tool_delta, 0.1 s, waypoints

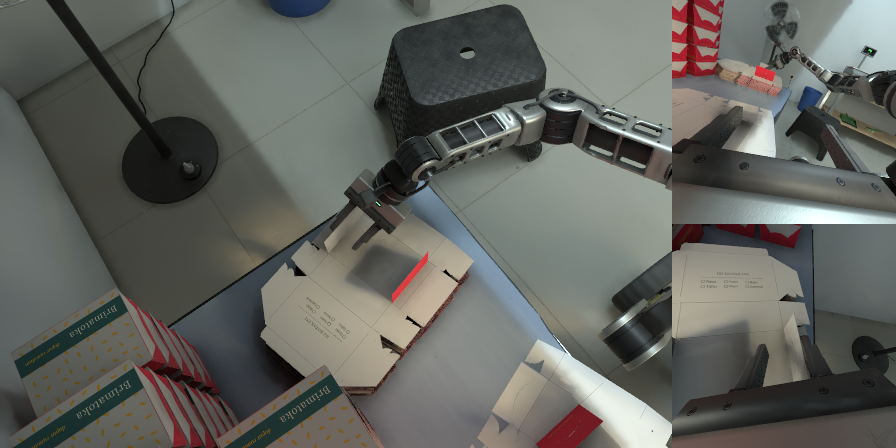R -77 1014 414, -63 70 -35, -71 -34 61, 45. L 480 964 24, -70 7 71, 70 -14 70, 110. Camera 1636, -9 92 39, 100 10 0

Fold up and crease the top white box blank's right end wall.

R499500500500500500500 L499500500
